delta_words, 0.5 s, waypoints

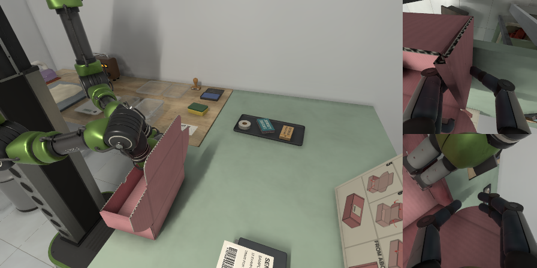R -124 457 531, 36 55 75, 24 -83 50, 30, tips 0 -24 145, 12 23 147, -12 23 147. L -163 558 553, 29 91 -28, 37 16 91, 4, tips 0 7 141, 12 -14 145, -12 -14 145. Base. Camera 588, -3 59 80, 100 4 0

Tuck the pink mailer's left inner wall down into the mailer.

R right 3 down 1 away 12 tipaway 0 open 1t500499501i500500500m500499499 L right 0 tipaway 0 close 4t500487494i500511497m500515495 B500500500
